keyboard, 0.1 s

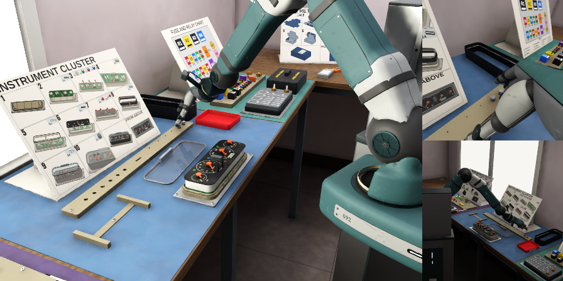R -102 439 1097, -58 81 -1, -2 0 100, 71, tips 15 -12 123, 15 105 124, 7 43 74. Base. Camera 514, 0 43 90, 100 1 0

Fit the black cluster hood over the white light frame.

B 10 0 -2.4
